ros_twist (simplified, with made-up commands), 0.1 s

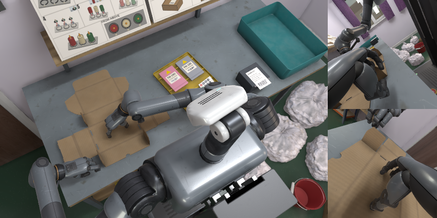R 440 163 18, 0 1 -100, 3 100 1, 51, tips 17 -1 124, 28 90 126, 6 44 73, -13 41 65. L 306 338 47, -9 -39 -92, 4 92 -40, 13, tips 17 -26 108, 26 -67 109, 6 -44 75, -13 -40 67. Base. Camera -56 227 1189, 37 -24 -90, -50 -87 3

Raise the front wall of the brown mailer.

right_twist: {linear: {x: 0.000, y: 0.000, z: 0.000}, angular: {x: 0.00, y: 0.00, z: 0.00}}
right_gripper: {position: 0.052}
right_thumb: {thumb_x: 0.000, thumb_y: 0.000, thumb_z: 0.000}
right_index: {index_x: 0.000, index_y: 0.000, index_z: 0.000}
right_middle: {middle_x: 0.000, middle_y: 0.000, middle_z: 0.000}
right_ring: {ring_x: 0.000, ring_y: 0.000, ring_z: 0.000}
left_twist: {linear: {x: -0.058, y: -0.144, z: 0.005}, angular: {x: -0.08, y: -0.05, z: 0.04}}
left_gripper: {position: 0.013}
left_thumb: {thumb_x: 0.000, thumb_y: 0.000, thumb_z: 0.000}
left_index: {index_x: 0.000, index_y: 0.000, index_z: 0.000}
left_middle: {middle_x: 0.000, middle_y: 0.000, middle_z: 0.000}
left_ring: {ring_x: 0.000, ring_y: 0.000, ring_z: 0.000}
cmd_vel: {linear: {x: 0.000, y: 0.000}, angular: {z: 0.00}}
